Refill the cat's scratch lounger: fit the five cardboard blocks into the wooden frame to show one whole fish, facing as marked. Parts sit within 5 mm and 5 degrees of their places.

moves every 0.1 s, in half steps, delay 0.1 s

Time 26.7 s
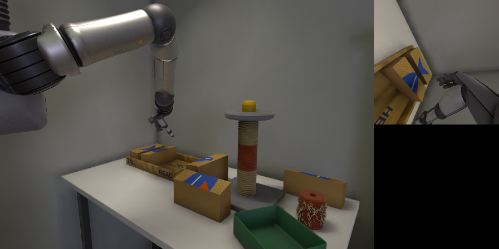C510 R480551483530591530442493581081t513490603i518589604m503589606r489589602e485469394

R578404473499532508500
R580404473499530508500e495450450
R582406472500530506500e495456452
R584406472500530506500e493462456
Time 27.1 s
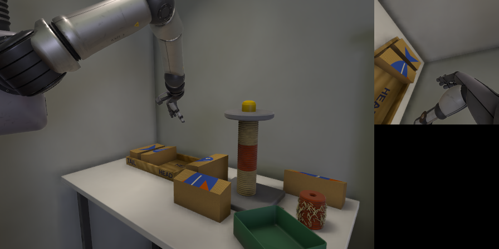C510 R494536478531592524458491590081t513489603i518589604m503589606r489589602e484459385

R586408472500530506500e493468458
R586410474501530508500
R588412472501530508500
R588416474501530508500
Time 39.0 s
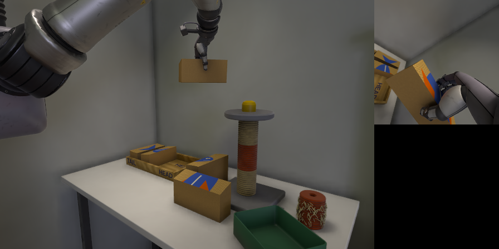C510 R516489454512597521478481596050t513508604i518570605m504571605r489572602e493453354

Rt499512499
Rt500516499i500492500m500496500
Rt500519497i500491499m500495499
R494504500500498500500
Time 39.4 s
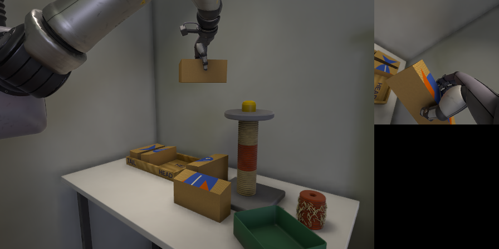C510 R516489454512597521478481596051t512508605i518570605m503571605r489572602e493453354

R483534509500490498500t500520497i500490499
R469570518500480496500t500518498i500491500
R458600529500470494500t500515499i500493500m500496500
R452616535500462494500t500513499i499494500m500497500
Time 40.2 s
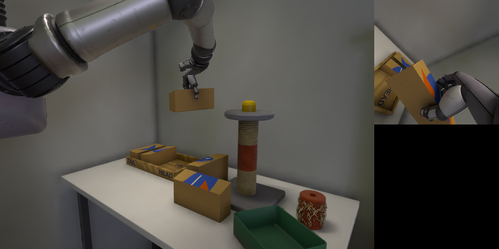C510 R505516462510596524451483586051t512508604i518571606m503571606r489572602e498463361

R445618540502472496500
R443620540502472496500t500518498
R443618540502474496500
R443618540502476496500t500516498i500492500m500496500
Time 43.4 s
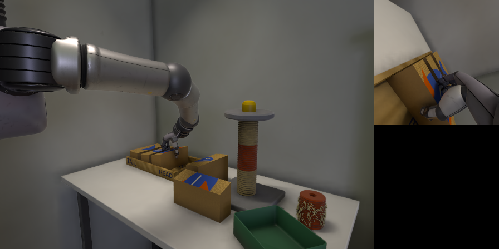C510 R484575479501597523424486564050t513508605i518571605m503571605r489572602e493503391

R500494498t500499500i500501500m500502500r500502500
R502492496t500498500i500503500m500503500r500503500
R502484496t500497500i500504500m500504500r500504500
R502472496t500492500i500508500m500507500r500508500
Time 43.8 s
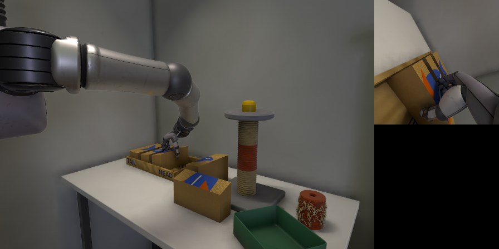C510 R485575479501597523424486564055t513506605i518573606m503574606r489574602e494502390

R504460496t500485499i500512500m500515500r500512500
R504446496t500486498i500511499r500513500
R509442483498508500500i500508498m500509499
R518444463494522502500t500497499
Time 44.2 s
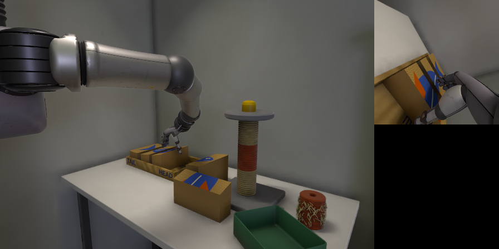C510 R486568478501597523424486564081t513491604i518586605m503588606r489588602e495498389

R532448436492534505500
R542448413490542507500
R545448401491544509500e533430396
R543450399491544511500e523432396
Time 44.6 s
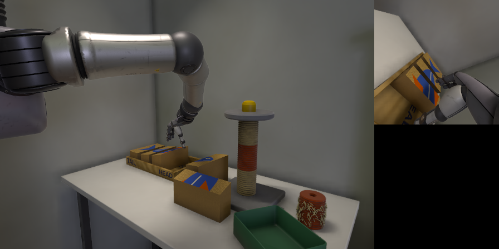C510 R491559467503598519438487577081t513489603i518585605m503590605r489590602e500487379

R538456405493544511500
R532462414493544511500
R525470422493546511500
R521476430493546511500
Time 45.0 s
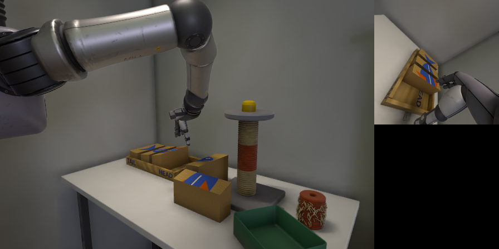C510 R498552452501599514461488591081t513489603i518585605m503590605r489590602e503476363

R516482435493544513500
R512488441495544512500
R510494441495544512500
R508498443497546512500
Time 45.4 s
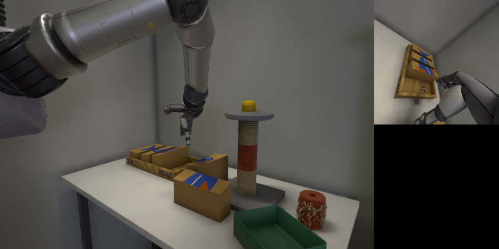C510 R500550441497599511486489598081t513489603i518586605m503590605r489590602e500466354

R508504439497546512500
R510510437497546512500
R513516431499544512500
R515520427499544512500
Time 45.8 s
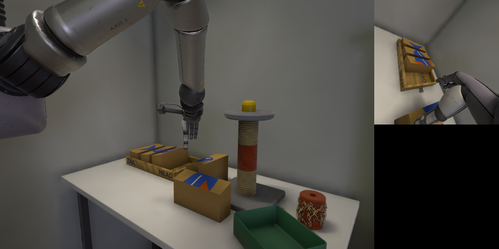C510 R502551430493599511513490599081t513489603i518586605m503590605r489590602e497459350

R517524419501544512500
R520528410501544512500
R526530404501544512500
R529534402503544512500
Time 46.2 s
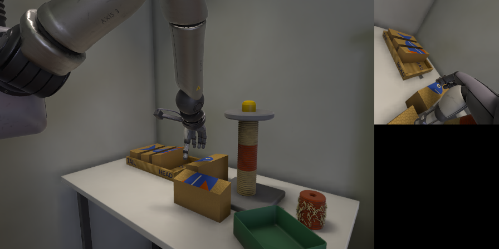C510 R505555417489598514538491592081t513489603i518586605m503590605r489590602e495457343

R530534408503542510500
R525536418503540510500
R518528441503532508500
R510518465
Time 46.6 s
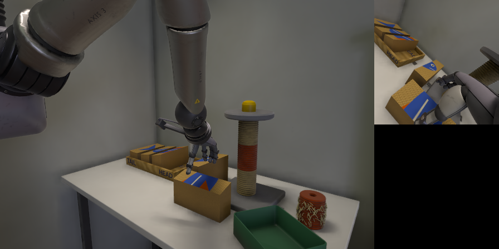C510 R510561402486597519560493580081t513489603i518586605m503590605r489590602e494460332

hold
hold
hold
hold
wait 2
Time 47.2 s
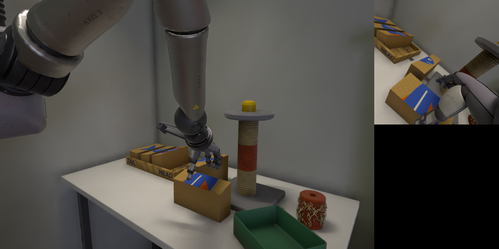C510 R511562399486597520564493576081t513489603i518587605m503590605r489590602e494462329

R500500502
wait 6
R498520502500502500500t500507501i500497500m500496500r500497500
R496542502t500517501i500489500m500487500r500488500
R496554502t500516501i500490500m500487500r500488500
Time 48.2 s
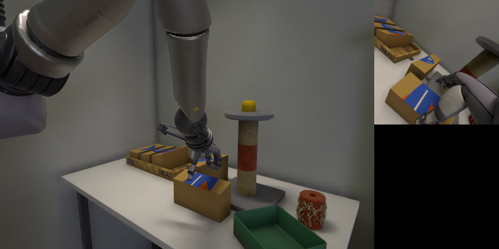C510 R511564399486597520565493576080t513493604i518584606m503587605r489587602e495463329

R498550500t500513500i500493499m500487500r500489500
R498536500i500492499r500490500
R498520500t500502500i500496500m500495500r500495500
R498510502i500495500m500496500r500495500
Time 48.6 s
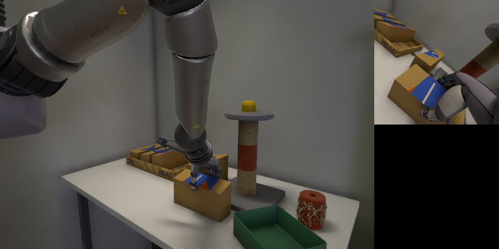C510 R511572399486597520565493576053t513507604i518572605m503573605r489572602e498470330

Rt500510500m500499500r500496500
Rt501525497i500490500m500495500
Rt502538491i500483498m500492499r501496500
Rt502538489i499481497m500490498r501495499
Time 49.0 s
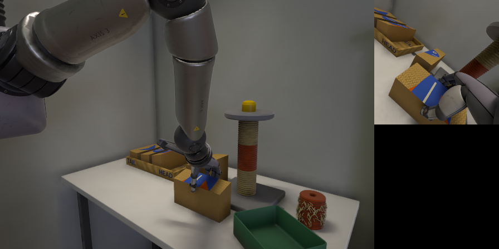C510 R511573399486597521565493576049t513509604i518571606m503571605r489571602e499471330

Rt502534491
R490490507500502500500t501528493i500484498m500491498r500495499
R475474518502508502500t500521496i500488499m501494499r500497500
R452456537502514502500t499516498i500491500m501496500
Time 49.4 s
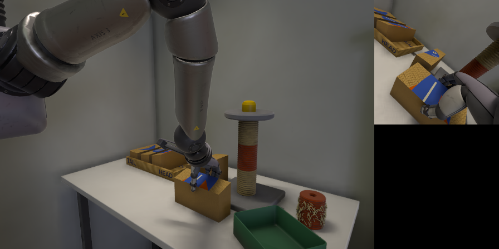C510 R510572400486597521565493575049t514510605i517571605m503571605r489571602e499471330

R430446559502522502500t498512499i500494500m501497500r500498500
R415442574500528500500t498509499i500495500m500498500r500499500
R409444584500532502500t499507499i500497500e484446621
R412446588500536502500t500511499i500495500m500497500r500498500
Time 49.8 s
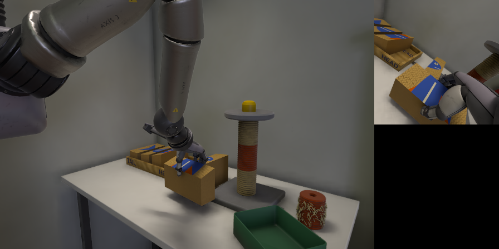C510 R502565408488596523573493568050t512509605i517572605m504572605r489572602e498462342

R420446592502542502500t501519497i500491499m500495499r501497500
R432446591502544502500t501527495i500485499m500492499r501496500
R446446590502546502500t502528494i500485498r500495500
R462448585504548502500t501526495i500486499
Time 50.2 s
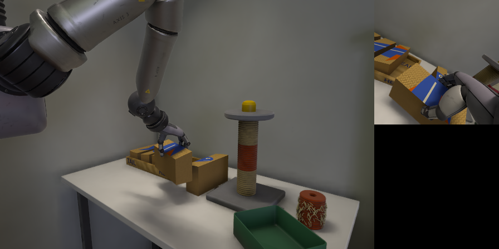C510 R488555425493596526588493547049t512510604i518571605m503571605r490572602e492454363

R477452580504548502500t501524496i500488499r500496500
R491458573504548502500t501520497i500490499m500494499e454486563
R503462568504548502500t501517498i500492500m500496500r501497500e461494553
R512468563504548502500t500514499i500494500r500498500e469504548
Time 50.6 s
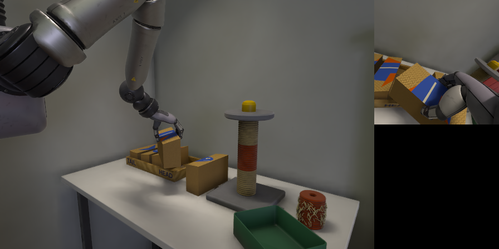C510 R485547438501596529598493521049t513509605i518571605m503571605r489571602e483449378

R520474561504548502500t500512499i500495500m500497500
R526480556504548502500i500494500
R532488554504548500500t500517498i500491500m500495499
R534496552504548500500t501523496i500488499m501493499r501496500
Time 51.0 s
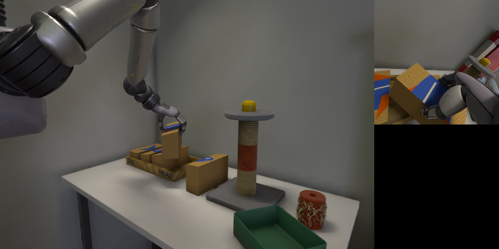C510 R489544448508595530600494493050t513509605i518572606m503572606r489571602e479450386

R533506550504548500500t501525495i500487498
R531516548504548500500
R527526548504548500500t501523496i499488499
R519538551504548498500t501520497i499489500m500494499
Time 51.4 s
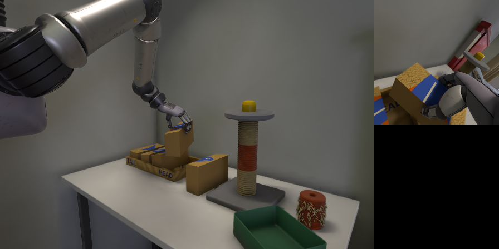C510 R495544455515595529595494469049t513510605i518571605m504571605r490571602e476456394

R511552551504548498500t500517498i499491500m500495499r500497500
R501564548504544498500t500515498i500493500m500496499
R491568543502536498500t500514498
R486556531502526498500t500516497i500491499m500495499
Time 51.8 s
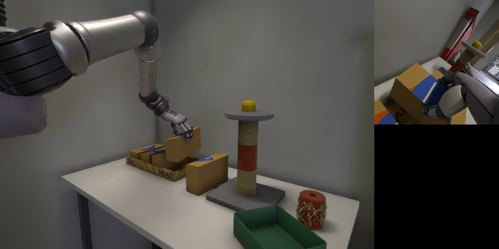C510 R498553464523594525583494444050t513509605i517571606m504572605r490571603e473469406

R489534517t501520497i500489499m500494499
Rt501523496i500488499m500493499
Rt501522496i500489499m500494499
Rt501521497
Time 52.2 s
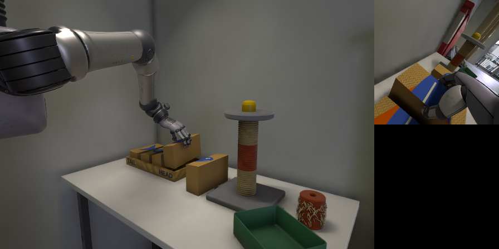C510 R497560468527594523576494435049t513509604i518571605m503571605r490571603e469479411

Rt501520497i500490499
R498500500t501518498i500491500m500495500
R498510498500500502500t500516498i500492500
R498522496498502502500t500515499i500493500m500496500
R493524492496502504500t500515498
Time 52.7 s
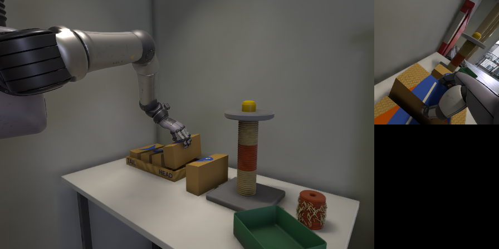C510 R497561468527594523576494435050t513509605i518571605m503571605r490571603e469479411

R491518493t501517498i499491500m500495499
R496514496492500507500t501521497i499489499m500494499
R500516502489500509500t501523496i500488499m500493499
R504522506489500509500t501524496i500487499r500496499
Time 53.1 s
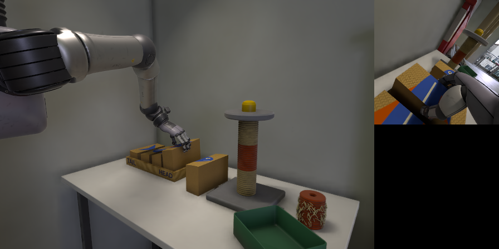C510 R496565467524595521576495435049t513509605i517571606m503571605r490571603e470482412

R505524508492500507500i500488499
R502522504t501523496
R500518502
R500510500t501521496i500489499
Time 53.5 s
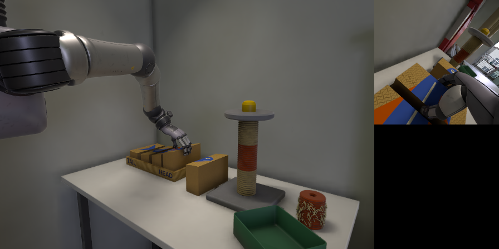C510 R497569468520597515576494435049t513509605i518571606m503571605r489571602e469488413

hold
Rt500520497i500490499m501494499r500497500
Rt500519497m501495499
Rt499517498i500492500
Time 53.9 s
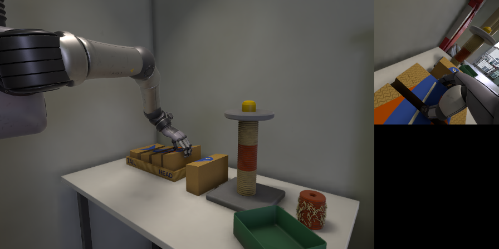C510 R497570468520597515576495435049t513509605i518571605m503571605r489571602e469489413

Rt499515498i500493500m500496499
Rt500508500i500496500m500498500r500499500
R500496498t501500500i500499500m500499500r500499500
R500494498t500499500i500501500m500501500r500502500
R502492498t500498500i500503500m500503500r500503500
R502484496t500497500i500504500m500504500r500505500
R504474494t500491500i500508500m500508500r500508500
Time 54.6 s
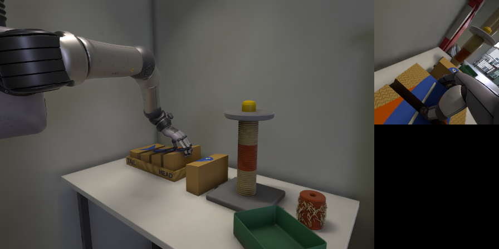C510 R497570468520597516576495435054t513507605i518573605m504573605r489573602e469489413

R504460494t500482498i500514499m500515500r500515500
R504446494m500513500r500511500
R511440483i500507499r500507500
R526440462500502502500t499498499r500504500
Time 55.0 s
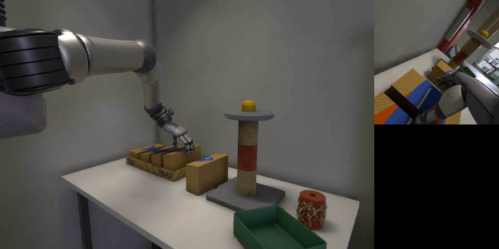C510 R498566467520597516576495435078t513494604i518585605m504584606r489585602e470484412

R540448439m500501500
R553456422502504504500
R558468412502504504500
R560480406502506504500
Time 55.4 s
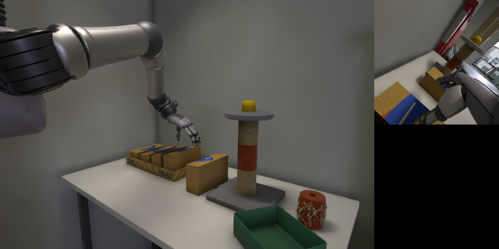C510 R504556459519597516575496434081t512489603i518589604m503589605r489590602e477474405

R556496406502506504500
R552512412502506504500
R547526425502506504500e533490456
R538536439
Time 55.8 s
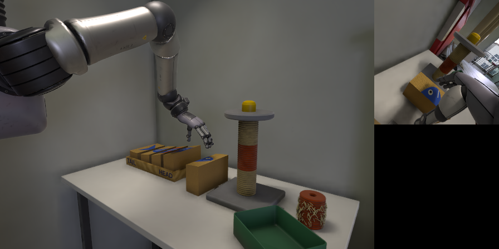C510 R513554444518597517573499432081t512489603i518589604m503589605r489591602e485467393

R525532458
R512520477500502500500
hold
hold
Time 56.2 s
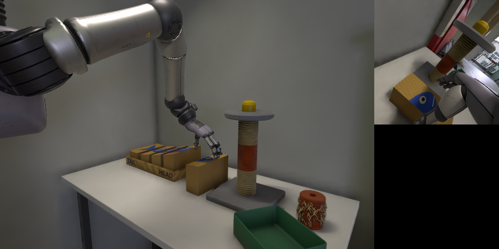C510 R519560436517597517572500431081t512489603i518589604m503589605r489591602e489467389

hold
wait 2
R496516500t500504502i500498501m500499500r500498500
R496532500t500511502i500490501m500490500r500489500
R496540500t500511503i500497501m500499500r500494500
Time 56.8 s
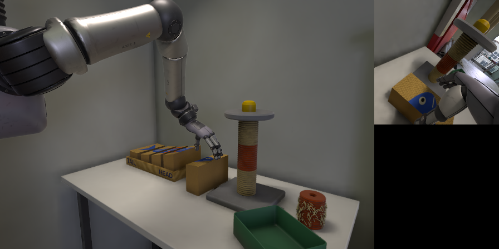C510 R519560435517597517572500430081t512490603i518588604m503589605r489590602e489468389

R498538500t501525501i499491502m500495500r500496500
R498526500t500502500i500497500m500496500r500497500
R498516500i500498499m500496499
Rt500490499i500501499m500497500
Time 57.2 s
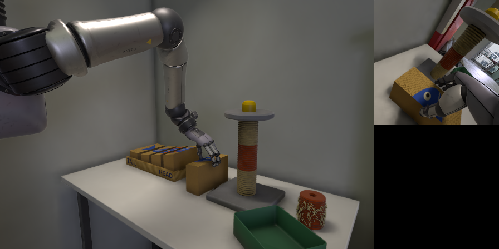C510 R519567436517597517572500430060t513508606i517579607m504582606r489582602e489472392

Rt500504500i499500500m500498500
Rt501524498i500490501m500493500
Rt500504500i500497500m500498500
Rt500491499i500502499m500501500
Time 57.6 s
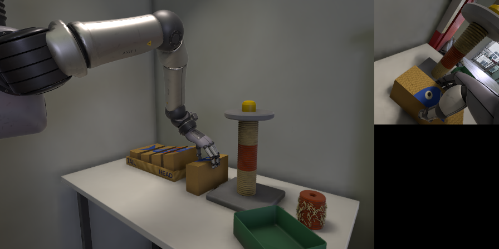C510 R519568436517597517572500430057t513508605i517577606m504578605r489580602e489473392

Rt500486499i500504499
hold
Rt500497500i500501500
R498498498
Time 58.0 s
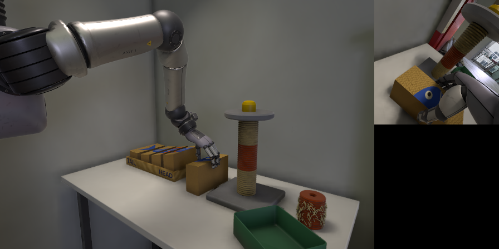C510 R519568436517597517572500430066t513500605i517579605m504579605r489580602e489473392

Rt500501500
hold
Rt500501500
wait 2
Rt500508500i500492500m500492500r500493500
Rt500504500i500498500m500499500r500494500
Rt501519500i500490501m500495500r500494500
Rt500504500i500496500m500495500r500496500
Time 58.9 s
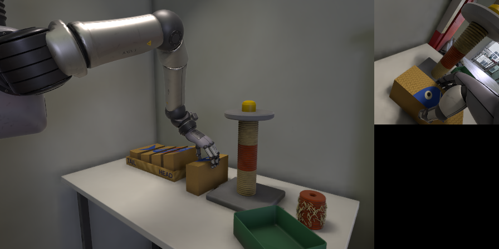C510 R519568435517597517572500430058t513504605i517575606m504575605r489575602e489473392

Rt500499500i500498500m500495500r500496500
Rt500501500i500502500m500499500r501500500
Rt501522497i500493500m500496499r500499500
Rt503539489i500481498m500491498r500495499
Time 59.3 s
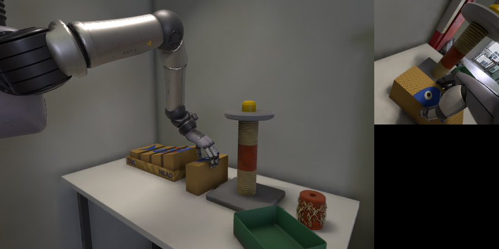C510 R519568435517597517572500430053t513507605i517573606m504572605r489572602e489473392

Rt504544484i500475496m500485497r500493499
Rt503540486r501492499
R494486504t502538487m500483497
R489464513502500500500t500532491i500481497m500487498r501494500
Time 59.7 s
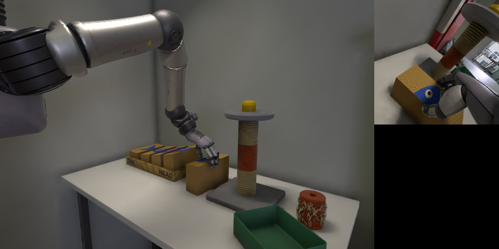C510 R519568435517597517572500430048t514512605i518572606m503572605r489572602e489473392

R478442532504498498500t499524494i500486498m500490498r500496500
R465428552504498496500t498517497i500491499m501493499r500497500
R457428571506496494500t498513498i500494499m501495499r500498500
R452436583507496491500t498510499i500496500m500496500
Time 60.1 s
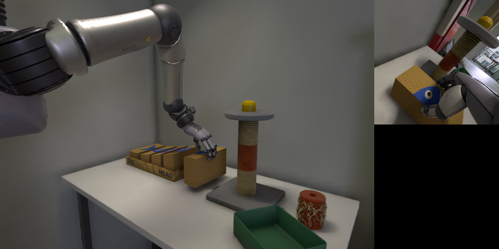C510 R517561440518597519572500431049t514510605i518571605m503571605r489571602e487469392

R453458581509494491500t499507499i500498500m500497500r500499500
R461488569509494491500t499507500
R471508548508494493500t500511499i500496500m500495499r500498500
R484512527t501519498i500492500m500493499r500497500
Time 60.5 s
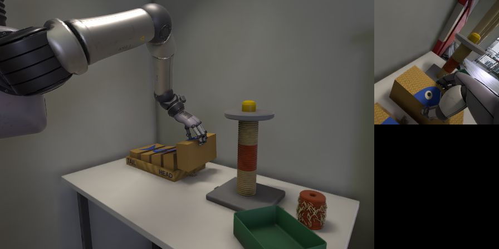C510 R510553452521595523574500432051t512509604i518572605m503572605r489572602e481468398

Rt502529494i500486499m500490498r500496500
Rt502531492i499484498m500489498r501495500
Rt502530493i499485498
Rt501526494i500486498
